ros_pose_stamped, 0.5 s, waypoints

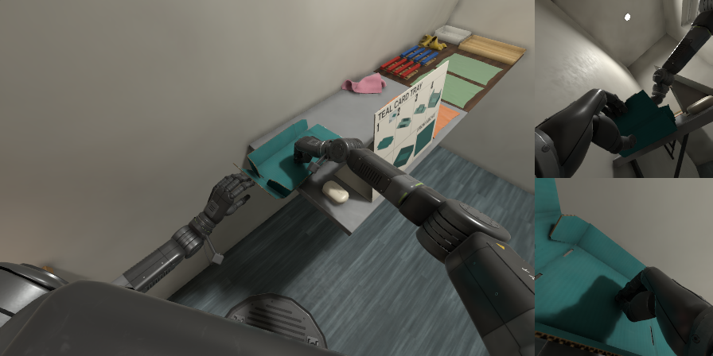R 611 39 816, 16 20 -97, 58 77 25, 0, tips 13 46 120, 24 50 126, 3 50 125, -13 51 122, -27 53 110. L 410 166 865, 82 -50 -29, -25 15 -96, 46, tips 15 -16 125, 21 -77 126, 4 -78 126, -12 -78 122, -28 -80 109. Base. Head 14 52. Camera 71 20 1412, 58 15 -80, 24 -97 0
right_pose: {position: {x: 0.6114, y: 0.0395, z: 0.8163}, orientation: {x: 0.314, y: 0.941, z: 0.119, w: 0.044}}
right_gripper: {position: 0.0000}
right_thumb: {thumb_x: 0.0130, thumb_y: 0.0463, thumb_z: 0.1201}
right_index: {index_x: 0.0237, index_y: 0.0498, index_z: 0.1256}
right_middle: {middle_x: 0.0029, middle_y: 0.0505, middle_z: 0.1251}
right_ring: {ring_x: -0.0128, ring_y: 0.0509, ring_z: 0.1216}
right_little: {little_x: -0.0274, little_y: 0.0533, little_z: 0.1096}
left_pose: {position: {x: 0.4098, y: 0.1663, z: 0.8647}, orientation: {x: -0.394, y: 0.700, z: -0.519, w: 0.292}}
left_gripper: {position: 0.0465}
left_thumb: {thumb_x: 0.0146, thumb_y: -0.0159, thumb_z: 0.1245}
left_index: {index_x: 0.0213, index_y: -0.0772, index_z: 0.1258}
left_middle: {middle_x: 0.0040, middle_y: -0.0776, middle_z: 0.1257}
left_ring: {ring_x: -0.0123, ring_y: -0.0780, ring_z: 0.1216}
left_little: {little_x: -0.0280, little_y: -0.0797, little_z: 0.1095}
base: {forward: 0.0000, left: 0.0000, turn_left: 0.000}
head: {pan: 0.245, tilt: 0.909}

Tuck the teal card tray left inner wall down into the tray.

right_pose: {position: {x: 0.6084, y: 0.0385, z: 0.8097}, orientation: {x: 0.314, y: 0.942, z: 0.115, w: 0.039}}
right_thumb: {thumb_x: 0.0120, thumb_y: 0.0435, thumb_z: 0.1210}
right_index: {index_x: 0.0239, index_y: 0.0507, index_z: 0.1264}
right_middle: {middle_x: 0.0036, middle_y: 0.0499, middle_z: 0.1250}
right_little: {little_x: -0.0274, little_y: 0.0540, little_z: 0.1096}
left_pose: {position: {x: 0.4334, y: 0.1544, z: 0.8656}, orientation: {x: -0.389, y: 0.692, z: -0.530, w: 0.298}}
left_gripper: {position: 0.0472}
left_thumb: {thumb_x: 0.0147, thumb_y: -0.0153, thumb_z: 0.1245}
left_index: {index_x: 0.0213, index_y: -0.0782, index_z: 0.1258}
left_middle: {middle_x: 0.0041, middle_y: -0.0788, middle_z: 0.1249}
left_ring: {ring_x: -0.0123, ring_y: -0.0790, ring_z: 0.1216}
left_little: {little_x: -0.0270, little_y: -0.0807, little_z: 0.1094}
base: {forward: 0.0001, left: -0.0001, turn_left: -0.001}
